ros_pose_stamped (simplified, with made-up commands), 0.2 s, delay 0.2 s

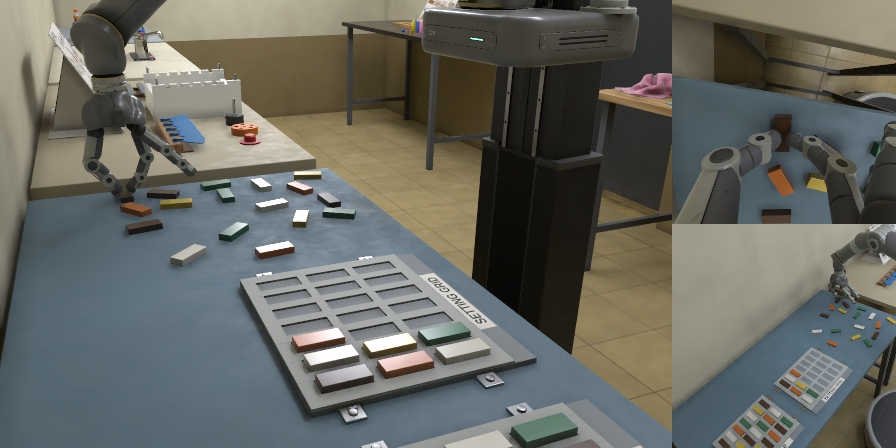R 695 -287 33, -2 0 -100, -100 0 2, 6, tips 0 -16 176, 30 125 157, 0 14 178, -30 124 157. Base. Camera 900 965 419, -44 -82 -37, -88 47 0
pose: {position: {x: 0.6948, y: -0.2874, z: 0.0327}, orientation: {x: 0.705, y: -0.709, z: -0.007, w: 0.005}}
gripper: {position: 0.0062}
thumb: {thumb_x: 0.0000, thumb_y: -0.0159, thumb_z: 0.1759}
index: {index_x: 0.0303, index_y: 0.1247, index_z: 0.1570}
middle: {middle_x: 0.0000, middle_y: 0.0136, middle_z: 0.1781}
ring: {ring_x: -0.0303, ring_y: 0.1242, ring_z: 0.1573}
base: {forward: 0.0000, left: 0.0000, turn_left: 0.000}

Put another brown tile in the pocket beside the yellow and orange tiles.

pose: {position: {x: 0.6938, y: -0.2869, z: 0.0321}, orientation: {x: 0.705, y: -0.709, z: -0.008, w: 0.005}}
gripper: {position: 0.0005}
thumb: {thumb_x: 0.0000, thumb_y: -0.0102, thumb_z: 0.1746}
index: {index_x: 0.0303, index_y: 0.1233, index_z: 0.1581}
middle: {middle_x: 0.0000, middle_y: 0.0056, middle_z: 0.1758}
ring: {ring_x: -0.0303, ring_y: 0.1224, ring_z: 0.1586}
base: {forward: 0.0001, left: 0.0000, turn_left: 0.000}
